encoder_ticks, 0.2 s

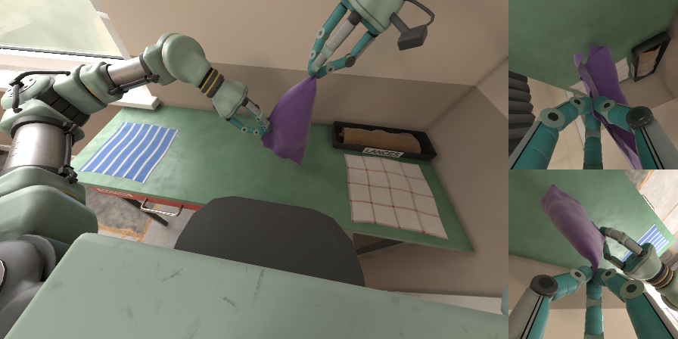R joints 122 32 -94 93 -77 92 120, 470 -50 1075, 0 46 -89, -9 89 46, 0, tips 0 -10 148, 4 4 149, -6 5 148. L joints 86 47 -77 114 -86 66 45, 449 49 923, 0 -74 -67, 100 0 0, 0, tips 0 9 149, 6 -3 148, -7 -5 149. Torso joints 220. Base. Head 10 56. Camera 96 13 1243, 55 10 -83, 17 -99 0
3441,2413,975,3102,1173,3096,3409,0,0,-10,148,4,4,149,-6,5,148,3024,2584,1176,3350,1064,2800,2559,0,0,9,149,6,-3,148,-7,-5,149,220,0,0,2048,2161,2684

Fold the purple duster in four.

3430,2417,997,3149,1179,3055,3450,49,0,24,124,-34,-19,108,31,-18,111,3108,2615,1151,3361,1052,2917,2536,52,0,-26,123,-33,19,108,33,19,108,220,0,0,2048,2160,2684
